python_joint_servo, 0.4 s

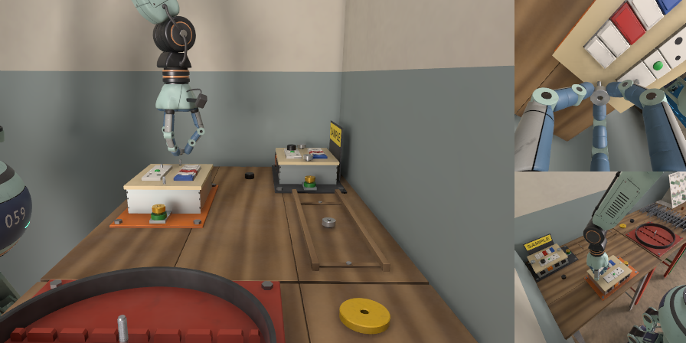R joints -26 21 121 -6 32 -160, 357 184 102, 0 0 -100, -98 -19 0, 19, tips 0 -17 145, 15 8 145, -16 8 145. Torso joints 288. Base. Camera 464 -718 271, 8 97 -24, 100 -8 0
arm.servo_j([-0.460, 0.373, 2.107, -0.104, 0.552, -2.786])
arm.gripper.move(0.019)
arm.move_thumb(0.000, -0.017, 0.145)
arm.move_index(0.015, 0.008, 0.145)
arm.move_middle(-0.016, 0.008, 0.145)
torso.move(0.288)
base.move(0.000, 0.000, 0.000)

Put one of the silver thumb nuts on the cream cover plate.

arm.servo_j([-0.460, 0.385, 2.102, -0.096, 0.552, -2.811])
arm.gripper.move(0.004)
arm.move_thumb(0.000, -0.005, 0.139)
arm.move_index(0.001, -0.001, 0.137)
arm.move_middle(0.000, 0.000, 0.136)
